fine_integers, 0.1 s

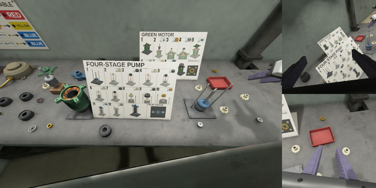R 396 -595 202, 56 -30 -77, -50 -87 -3, 38. L 341 235 454, 62 -73 -27, -78 -59 -19, 128. Base. Camera 144 -12 530, 60 -10 -79, -16 -99 0
39561,-59487,20169,27269,-7486,9933,3786,34135,23498,45434,19220,-11329,15934,12800,0,0,0

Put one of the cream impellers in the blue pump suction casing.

40283,-63169,16549,26621,-9339,9017,3786,34139,23495,45446,19220,-11329,15931,12800,-1,0,0
